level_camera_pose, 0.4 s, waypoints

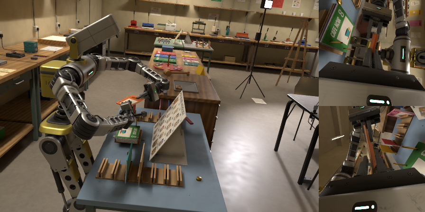R -106 536 1411, 2 -1 100, 38 92 1, 22. L -66 518 1484, -69 29 -67, -38 -92 -1, 4. Base. Camera 742, 3 35 94, 100 -10 0
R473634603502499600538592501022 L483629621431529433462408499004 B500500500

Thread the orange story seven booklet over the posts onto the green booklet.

R473634603502499600538592501000 L483629621431529433462408499000
